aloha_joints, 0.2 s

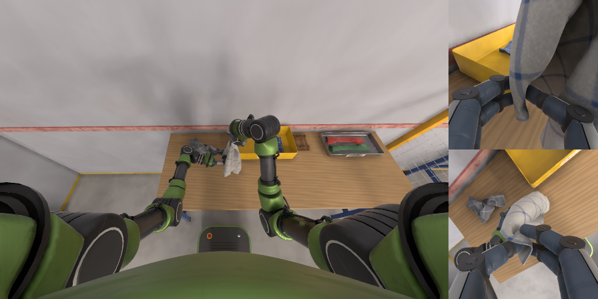R joints -16 9 133 24 -94 147, 505 -54 412, 28 6 -96, -51 -84 -20, 0, tips 0 -2 140, 12 4 145, -12 4 144. L joints -1 13 63 72 -99 -4, 556 -9 174, 42 -84 -34, -89 -45 0, 0, tips 0 7 140, 12 -10 143, -12 -11 143. Torso joints 837. Base. Head 0 58. Camera 103 0 978, 53 0 -85, 0 -100 0
[-0.024, 0.221, 1.104, 1.254, -1.727, -0.073, 0.00, 0.000, 0.007, 0.140, 0.012, -0.010, 0.143, -0.012, -0.011, 0.143, -0.282, 0.162, 2.321, 0.427, -1.633, 2.561, 0.00, 0.000, -0.002, 0.140, 0.012, 0.004, 0.145, -0.012, 0.004, 0.144, 0.837, 0.000, 0.000, 0.000, -0.001, 1.014]

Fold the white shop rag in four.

[-0.024, 0.220, 1.104, 1.254, -1.726, -0.073, 0.02, 0.000, 0.008, 0.142, 0.012, -0.010, 0.144, -0.012, -0.011, 0.144, -0.282, 0.162, 2.321, 0.427, -1.633, 2.561, 0.00, 0.000, 0.016, 0.129, 0.012, -0.013, 0.135, -0.012, -0.013, 0.135, 0.837, 0.000, 0.000, 0.000, -0.001, 1.013]
